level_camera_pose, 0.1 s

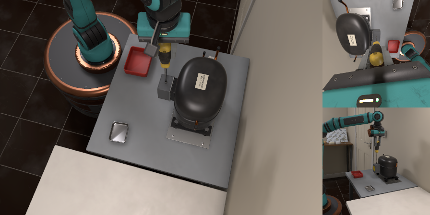R -5 554 366, 1 100 0, -100 1 5, 31. Camera 864, -2 93 37, 100 3 0
R499638342501600500400501505031

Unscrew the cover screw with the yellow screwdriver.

R499637341500600501400500490022
